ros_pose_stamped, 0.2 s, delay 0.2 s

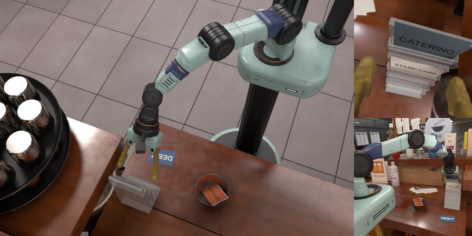R 511 -240 194, 61 0 -79, 0 -100 0, 90. Camera 824 38 1167, -45 -21 -87, -38 92 -3
pose: {position: {x: 0.5112, y: -0.2402, z: 0.1945}, orientation: {x: 0.946, y: 0.001, z: 0.324, w: 0.000}}
gripper: {position: 0.0902}

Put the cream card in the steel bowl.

pose: {position: {x: 0.5196, y: -0.2462, z: 0.1826}, orientation: {x: 0.946, y: 0.000, z: 0.324, w: 0.000}}
